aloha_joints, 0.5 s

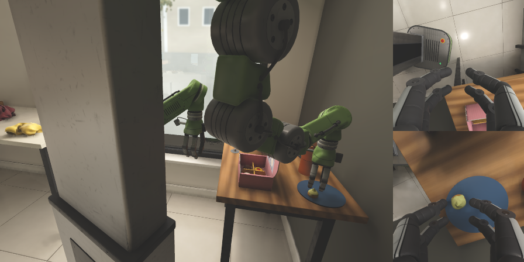R joints 22 -5 57 46 138 122 115, 494 -366 869, 0 0 -100, 100 2 0, 38, tips 18 -27 147, 18 27 147, -18 27 147, -18 -27 147. L joints -25 -38 55 100 109 161 -37, 323 81 929, 0 0 -100, 99 16 0, 23, tips 18 20 146, 18 -20 146, -18 -20 147, -18 20 147. Torso joints 769. Base. Camera -296 -334 1308, 78 51 -35, 56 -83 3
[-0.442, -0.662, 0.959, 1.751, 1.899, 2.811, -0.648, 0.18, 0.018, 0.020, 0.146, 0.018, -0.020, 0.146, -0.018, -0.020, 0.147, -0.018, 0.020, 0.147, 0.385, -0.092, 1.001, 0.806, 2.404, 2.127, 2.008, 0.30, 0.018, -0.027, 0.147, 0.018, 0.027, 0.147, -0.018, 0.027, 0.147, -0.018, -0.027, 0.147, 0.769, 0.000, 0.000, 0.000]

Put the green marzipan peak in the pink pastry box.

[-0.442, -0.662, 0.959, 1.751, 1.899, 2.811, -0.648, 0.18, 0.018, 0.020, 0.146, 0.018, -0.020, 0.146, -0.018, -0.020, 0.147, -0.018, 0.020, 0.147, 0.384, -0.061, 0.895, 0.807, 2.466, 2.014, 2.072, 0.30, 0.018, -0.027, 0.146, 0.018, 0.027, 0.147, -0.018, 0.027, 0.147, -0.018, -0.027, 0.147, 0.769, 0.000, 0.000, 0.000]
